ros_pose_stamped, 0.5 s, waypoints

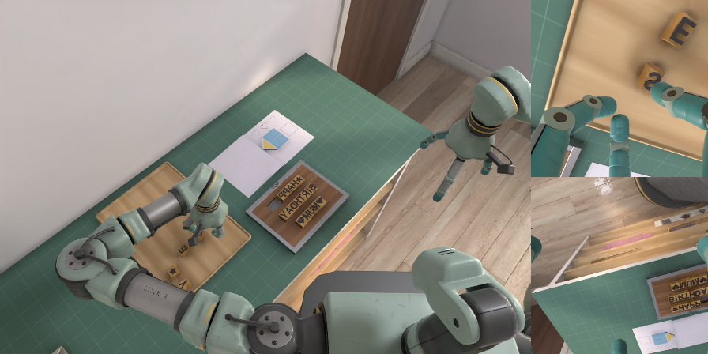R 423 -180 307, 0 0 -100, 0 100 0, 142, tips 0 -82 147, 71 41 147, -71 41 147. L 381 378 70, 3 3 -100, -21 98 3, 26, tips 0 40 147, 10 -6 147, -10 -6 147. Base. Camera -81 235 1046, 54 0 -84, 1 -100 1
right_pose: {position: {x: 0.4228, y: -0.1796, z: 0.3067}, orientation: {x: -0.001, y: -1.000, z: 0.000, w: 0.002}}
right_gripper: {position: 0.1421}
right_thumb: {thumb_x: 0.0000, thumb_y: -0.0818, thumb_z: 0.1467}
right_index: {index_x: 0.0707, index_y: 0.0407, index_z: 0.1467}
right_middle: {middle_x: -0.0708, middle_y: 0.0407, middle_z: 0.1467}
left_pose: {position: {x: 0.3809, y: 0.3777, z: 0.0698}, orientation: {x: -0.106, y: 0.994, z: 0.016, w: 0.015}}
left_gripper: {position: 0.0263}
left_thumb: {thumb_x: 0.0000, thumb_y: 0.0400, thumb_z: 0.1472}
left_index: {index_x: 0.0099, index_y: -0.0061, index_z: 0.1471}
left_middle: {middle_x: -0.0104, middle_y: -0.0056, middle_z: 0.1470}
base: {forward: 0.0000, left: 0.0000, turn_left: 0.000}

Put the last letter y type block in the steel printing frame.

right_pose: {position: {x: 0.4228, y: -0.1797, z: 0.3068}, orientation: {x: -0.001, y: -1.000, z: 0.000, w: 0.001}}
left_pose: {position: {x: 0.2555, y: 0.4307, z: 0.0704}, orientation: {x: -0.405, y: 0.914, z: 0.002, w: -0.001}}
left_gripper: {position: 0.0264}
left_thumb: {thumb_x: 0.0000, thumb_y: 0.0399, thumb_z: 0.1472}
left_index: {index_x: 0.0104, index_y: -0.0063, index_z: 0.1471}
left_middle: {middle_x: -0.0104, middle_y: -0.0055, middle_z: 0.1470}
